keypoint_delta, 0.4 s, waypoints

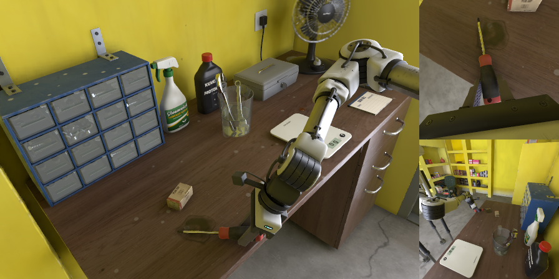R 38 600 447, -47 88 4, 12 1 99, 33. Camera 629, -4 59 81, 100 7 0

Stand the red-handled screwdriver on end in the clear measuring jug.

R506381535483488538490496467
